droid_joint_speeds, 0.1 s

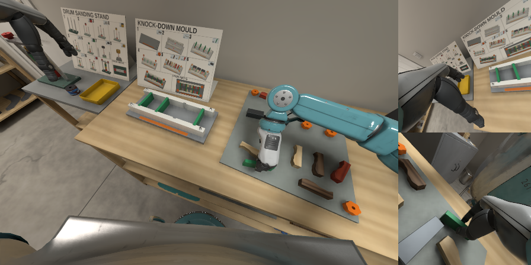R joints 76 43 -77 110 108 -101 -102, 345 -185 861, 0 0 -100, -99 17 0, 1, tips 15 34 124, 16 56 126, 7 44 71. L joints 79 62 -25 119 67 -115 49, 466 365 1121, 0 0 -100, -97 -25 0, 96, tips 15 12 123, 21 -106 124, 4 -106 125. Torso joints 249. Base. Camera 164 5 1292, 57 4 -82, 7 -100 0

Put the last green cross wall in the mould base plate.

[0.08, 0.01, 0.06, 0.06, 0.11, -0.06, 0.08, 1.00, 0.000, 0.000, 0.000, 0.000, 0.000, 0.000, 0.000, 0.000, -0.012, 0.00, 0.00, 0.00, 0.00, 0.00, 0.00, 0.00, 0.00, 0.000, 0.000, 0.000, 0.000, 0.000, 0.000, 0.000, 0.000, 0.000, 0.000, 0.000, 0.000, 0.00]
